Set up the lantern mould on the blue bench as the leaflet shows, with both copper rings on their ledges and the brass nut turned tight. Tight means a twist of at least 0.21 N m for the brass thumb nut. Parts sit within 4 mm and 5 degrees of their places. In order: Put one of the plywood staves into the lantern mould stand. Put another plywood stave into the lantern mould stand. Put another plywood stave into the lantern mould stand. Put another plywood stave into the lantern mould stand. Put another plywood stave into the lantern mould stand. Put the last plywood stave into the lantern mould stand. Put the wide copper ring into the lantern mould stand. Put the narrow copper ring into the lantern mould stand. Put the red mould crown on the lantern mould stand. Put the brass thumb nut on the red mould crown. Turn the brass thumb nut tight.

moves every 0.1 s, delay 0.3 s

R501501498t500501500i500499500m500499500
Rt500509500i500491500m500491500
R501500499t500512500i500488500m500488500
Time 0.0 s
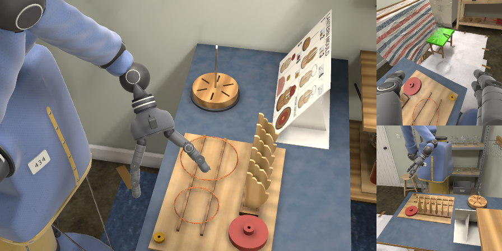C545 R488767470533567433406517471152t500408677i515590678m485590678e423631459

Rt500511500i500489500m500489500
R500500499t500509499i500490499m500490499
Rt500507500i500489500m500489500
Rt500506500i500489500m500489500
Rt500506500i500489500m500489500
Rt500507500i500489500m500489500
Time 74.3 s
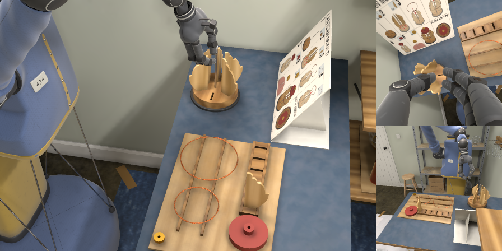C545 R517768593543589513452535420013t500482676i515517678m485517678e425645497

R512503457522532495500e495516464
R512504456521532499500e497517469
R512504456521533502500e497516472
R513504456522533504500e497516474
R513505456521532504500e498516475
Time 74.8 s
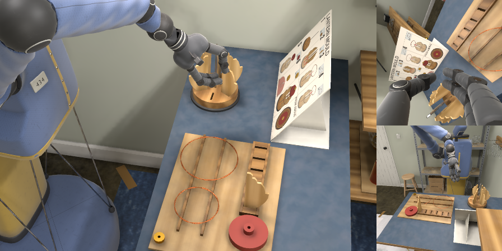C545 R523768570566574514430567475013t500482676i515517678m485518678e420653474

R513505456520532507500e499515479
R514504457519532511500e501513484
R514504458517532515500
R514504459515531517500
R514503460513531519500
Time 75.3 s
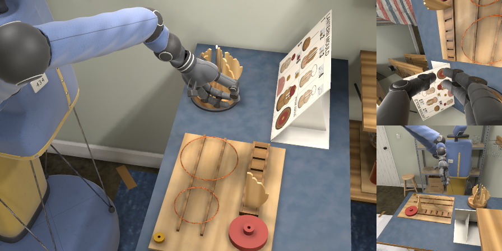C545 R530771546566575504431558543013t500482676i515517678m485518678e418660460

R514503460511531521500e519510506
R514503459510532522500e524510512
R515504458509532522500e529512514
R516506456507531521500e533515516
R516509455505531519500e535518517
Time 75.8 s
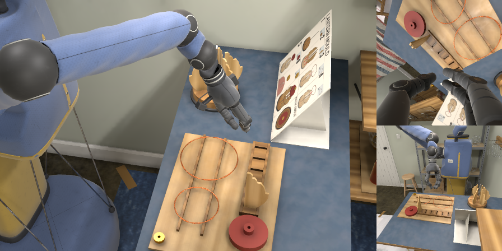C545 R537774523539592497458521588013t500482676i515517678m485518678e423667457

R514513460503527515500e532520514
R511516468502521509500e525520507
R506514480500514505500
R502511491499507502500
R500506499499503500500
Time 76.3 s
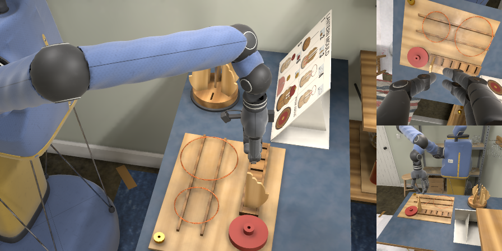C545 R545779500504600499508501600013t500482676i515517678m485518678e437674463

R499503501
hold
hold
hold
hold
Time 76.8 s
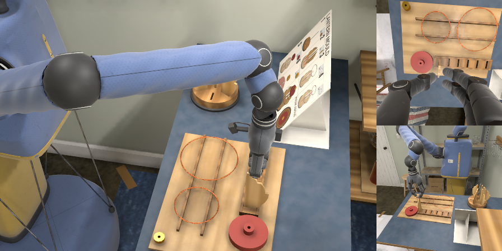C545 R546785494499600500522501598013t500482676i515517678m485518678e441679463

hold
R499498502
hold
R499498502
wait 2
R500508501
R500519501
R500526502500499500500
R500526504
R500522506e508513497
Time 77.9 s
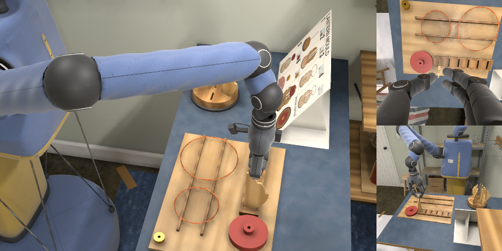C545 R546787494499600499522501598013t500482676i515517678m485518678e441679463

R500516506e506509499
R500508504
hold
hold
hold
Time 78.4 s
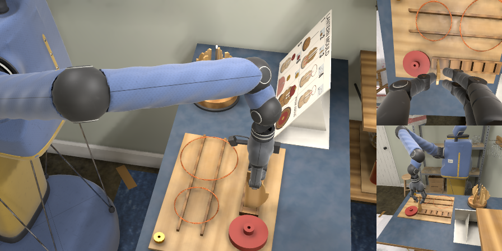C545 R547799496499600499521501598013t500482676i515517678m485518678e445685461

Rt500503501i500495500m500495500
Rt500504501m500494500
R499497502t500505500i500495500
Rt500506500i500494500m500494500
R499495501t500506500i500494500m500494500
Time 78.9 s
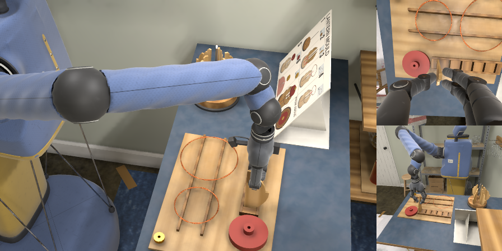C545 R547799495499600499521501598010t500483677i515515678m485516679e445686461

R499492501t500505498i500496498m500496498
R499487502t500514492i500489494m500489494
R499482504500499499500t500524486i500482490m500482490
R499476508500493499500t500526485i500480490m500480490
R497474513500486500500
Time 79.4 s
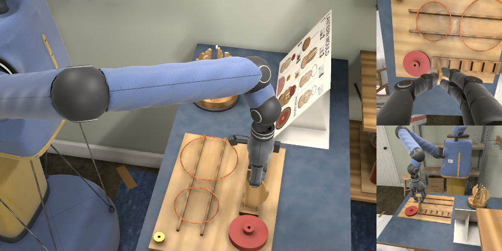C545 R547797495499600499521501598002t500487678i515511679m485511679e444685461

R494477524500476500500t500525487
R491484534500468500500e499482519
R490488540501462500500e500482522
R490492540501460501500e501485521
R490495538501459501500e505496513
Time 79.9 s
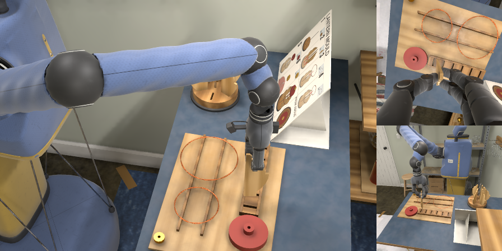C545 R545787503500600500495500600000t500488676i515510678m485510678e442678464

R490496537501460500500e507500509
R491497535501460500500e505496514
R491496535501460501500e504489521
R491496535501459501500e503488524
R491496534501459501500e505494518
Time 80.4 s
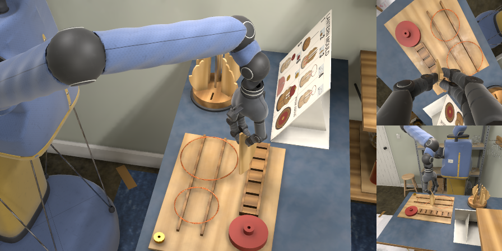C545 R541784522499600500430499571000t500488676i515510678m485510678e442672473

R492497532501460501500e507500513
R492497531500460500500e506496517
R492497532500459500500e503490523
R491496533500459500500e501487527
R492496532500460501500e500487528
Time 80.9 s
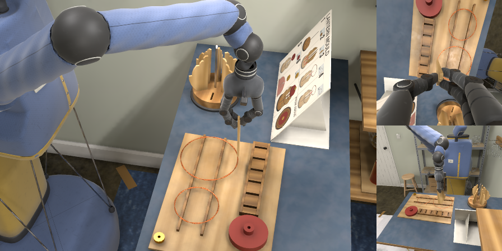C545 R537783539497600500400497505000t500488676i515510678m485510678e444666484

R492497531500460501500e499488529
R492497531500459501500e498487529
R492497532500460500500e497488529
R492496532500460500500e496487529
R491497532500460500500e495488529
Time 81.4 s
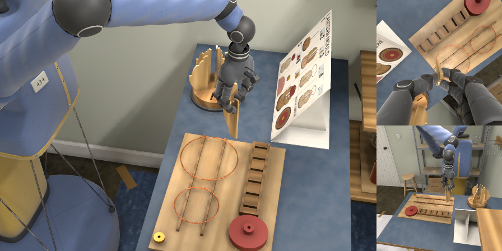C545 R533782556497600497423496436000t500488676i515510678m485510678e443659498

R491496532500459500500
R491497533500459500500
R492496534500460500500e496493524
R491497534500460500500e500498516
R491497535500460499500e499497517
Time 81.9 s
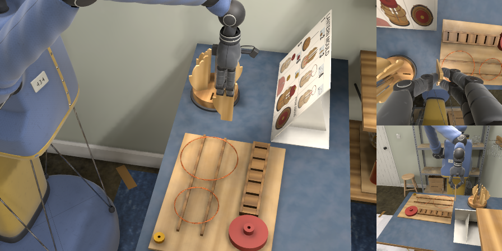C545 R528781572500600494487494401000t500488676i515510678m485510678e440651515

R490497536500459499500
R489497538500459499500
R489499540500460500500
R490501539500462500500
R491505537500465499500
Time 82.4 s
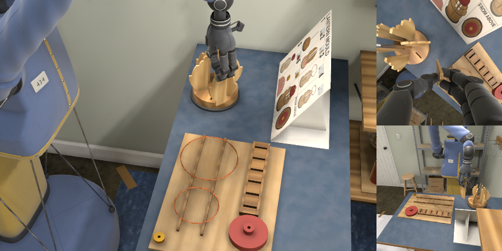C545 R524780590504600495557493418000t500488676i515510678m485510678e437647527

R492511529501472499500
R494516521501479500500
R497517511501488500500
R499514504501494500500
R499507500
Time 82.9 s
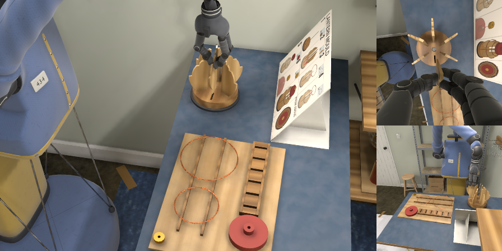C545 R520784608508600498594492466000t500488676i515510678m485510678e434645541

R498502500
hold
R499499501
hold
hold
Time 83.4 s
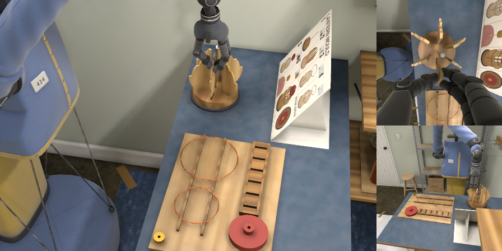C545 R519789609507600499596493474000t500488676i515510678m485510678e437647542

hold
R499500500
hold
hold
R500498501499500499500
hold
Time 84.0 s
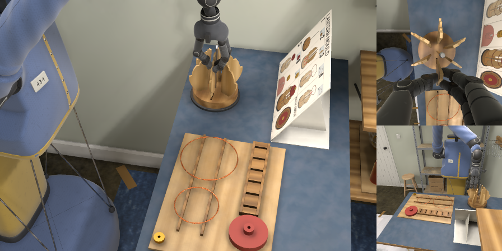C545 R519789609507600499596493474000t500488676i515510678m485510678e437647542

R498500502
R497503502500501499500
R498503502500502499500
R499502502
hold
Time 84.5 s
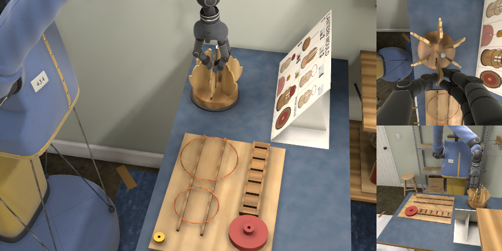C545 R519789609508600498596492474000t500488676i515510678m485510678e436647543

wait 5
R498500500
R498501500501499500500
R498503500
R499504500
R500504501
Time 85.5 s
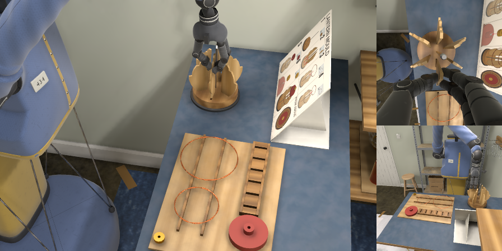C545 R519791609509600498596491472000t500488676i515510678m485510678e437647543

R500504502
R499505501
R499505501
R499504501
R499504501
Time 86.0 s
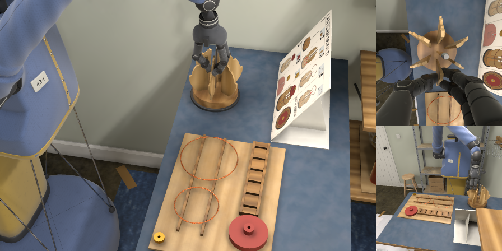C545 R519793609509600499596491473000t500488676i515510678m485510678e438648542

R499505501
R499505501
R499504501
R499503500
R499503500
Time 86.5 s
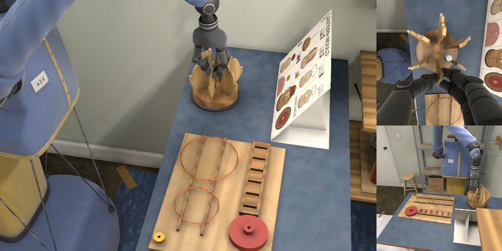C545 R519796609509600499596491473000t500488676i515510678m485510678e440649542

hold
hold
R499499501
hold
hold
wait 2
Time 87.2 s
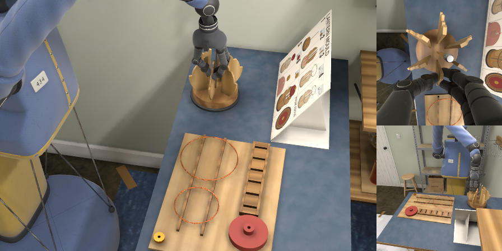C545 R519797609509600499596491473000t500488676i515510678m485510678e440650542

hold
Rt500513495i500489496m500490496
R499498501t500501500i500499500m500499500
Rt500499500i500501500m500501500
R500498500t500498500i500503500m500503500
Rt500497499i500504499m500503499
R499496501t500492499i500508499m500508499
R499488501t500483500i500516500m500516500
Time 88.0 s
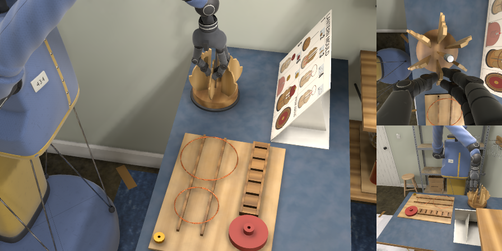C545 R519797609509600499596491473003t500486677i515512678m485512678e440650542

R499479501t500477500i500523500m500523500
R499473498501501499500t500474501i500527501m500527501
R498474493502503496500t500473500i500528500m500528500
R498487479506506490500t500473500i500528500m500528500
R496501468509507483500t500478500i500522500m500523500
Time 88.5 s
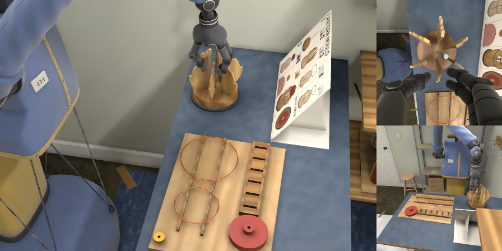C545 R519791609509600500596491473041t500467676i515531678m485530678e438648541

R496510464512508478500i500514500m500514500
R495514466513509476500e489499446
R495518466514510476500e495505453
R495521463514512477500
R495525458513515480500
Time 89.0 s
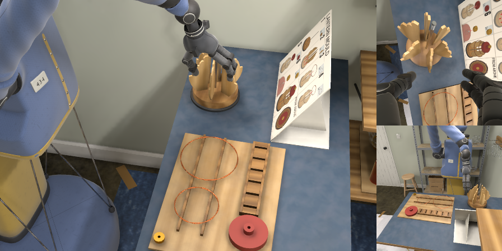C545 R519789596535593511587472460108t500434677i515564678m485564678e430643522

R496527452511517488500e514519467
R497528449509517497500e512519468
R498529448509517506500e507520460
R498529448510516512500e502525449
R498530449513514513500e498533433
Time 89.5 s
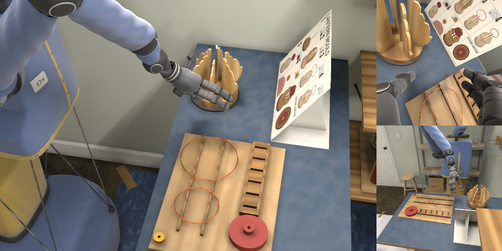C545 R518800574565574516562460433110t500433677i515565678m485565678e431648501

R499530454515511511500e495542423
R498529464514508507500e497554420
R498525476510505503500e497560425
R499519488506503500500e500550447
R499513496e502535470
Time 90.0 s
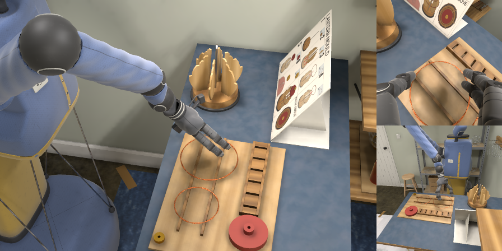C545 R517817548555581519548488413110t500433677i515565678m485565678e431663471

R500505502501501499500e502522483
R499502502e501518486
R500500501e500516486
Re499515487
hold
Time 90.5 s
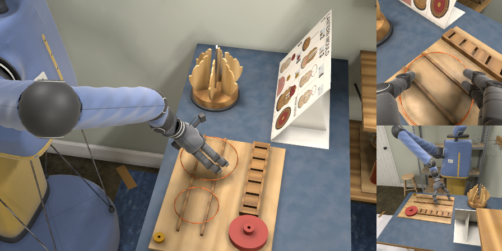C545 R517825543556580524544496410110t500433677i515565678m485565678e431684448

hold
hold
R499499501
Ri500501500m500501500
Rt500492499i500509499m500509499
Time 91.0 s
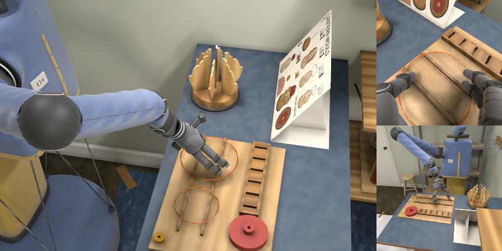C545 R517825543556580524544496410110t500433677i515565678m485565678e431688444

Rt500477496i500526495m500526495
Rt500461488i500538489m500538489
Rt500458481i500539485m500539485
Rt500471485i500529486m500529486
Rt500484490i500518490m500519490
hold
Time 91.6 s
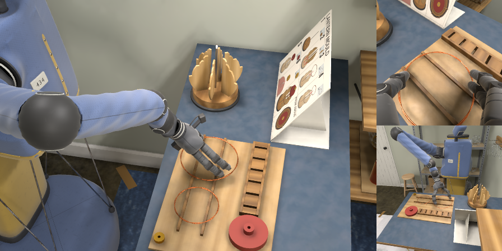C545 R517825543556580524544496410152t500412673i515587675m485587675e431688444

Rm500504498
Rt500499498
Rt500505505i500495503m500495503
R501499500m500494503e499508494
R502500498t500505504e499513490
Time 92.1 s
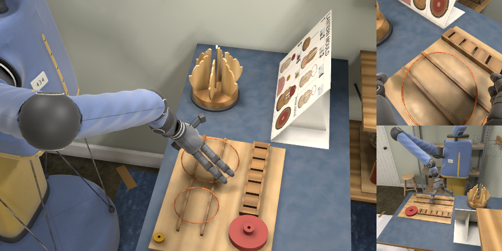C545 R517825543556580524544496410152t500382658i515617661m485619660e431688444

R502502497t500504502i500499500m500499500e499516488
R501503499t500501500i500499500m500498501e501518489
R500505501e502520489
R499505502499500500500e502519489
R499505502e503521490
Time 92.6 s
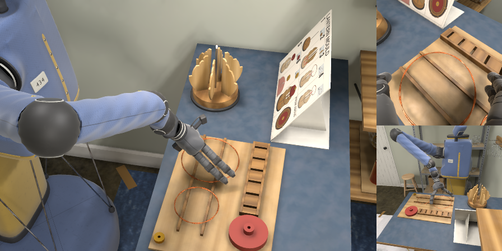C545 R518825542556580524544496410152t500387662i515612664m485613663e431691441

R499505501e501519489
R499505501e500519488
R499504501e500519490
R499504501e500519490
R500505501e500519490
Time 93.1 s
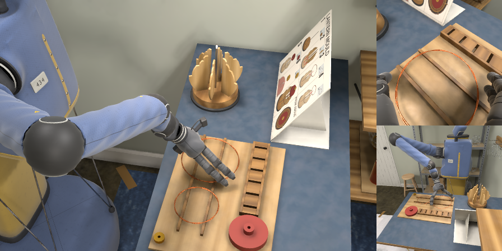C545 R518829542555580523544495410152t500387662i515612663m485612664e432700437

R500504502e501517492
R499502501e499509494
R499498501e499501499
Re499499500
hold
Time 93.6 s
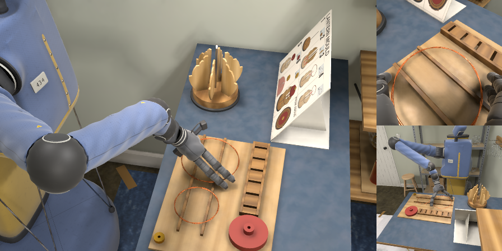C545 R518831542555580523544496410152t500387662i515612663m485612664e433708433

hold
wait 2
R499496502
R499493502
R499494501
hold
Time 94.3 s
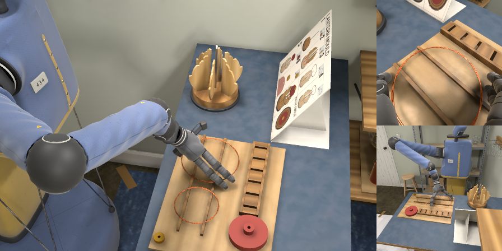C545 R518831542556580523544495410152t500387662i515612663m485612664e433708434

hold
hold
Rt500508507i500491507m500492507
Rt500511509i500488509m500488509
Rt500512509i500488509m500487509
Rt500503502i500498501m500496502
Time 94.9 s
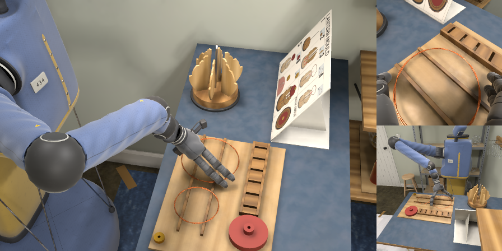C545 R518830542556580523544495410152t500387662i515612664m485612664e432707433

Rt500504501i500499500m500496501
Rt500506503i500498501m500494503
Rt500507504i500496502m500493504
hold
Rt500507503i500497501m500492504
R500499501t500507503i500497501m500491504
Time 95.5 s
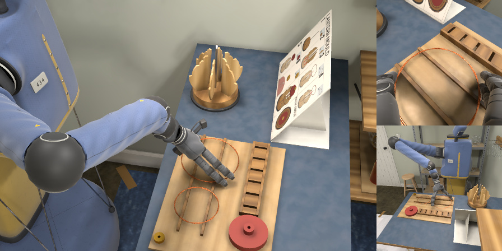C545 R518830542556580523544495410152t500397669i515601671m485603670e432707434

Ri500498501m500490505
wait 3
R499498501
R499496501
R500492502
R500487502
R499485501
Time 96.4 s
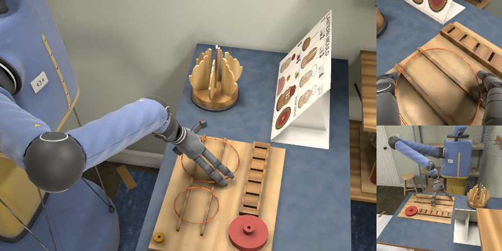C545 R518829542556580523544495410152t500398670i515596674m485603671e432707433

R499487501t500504502m500495502
R499490501
Rt500496499i500503500m500503499
R500498501t500496499i500502500
Rt500497500i500500501
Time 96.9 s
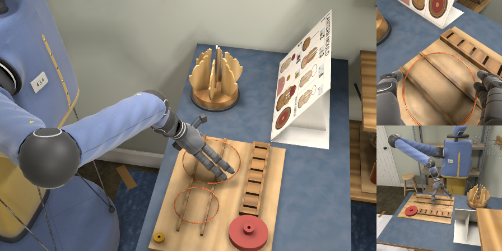C545 R518824542556580523544495410152t500404673i515596674m485594675e430704433

hold
hold
Rt500501500
hold
hold
hold
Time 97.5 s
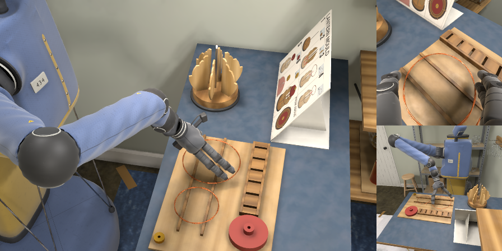C545 R518823542556580523544495410152t500402673i515597674m485597674e430703434

R499499501500502500500t500499499i500501499m500501499
R499499501500510499500t500490493i500509493m500510493
R499498501500519498500t500485489i500515489m500515489
R499499501500525498500e530488534
R499499501500527498500i500508494
R499500501499528497500m500503498
R500499501498528497500
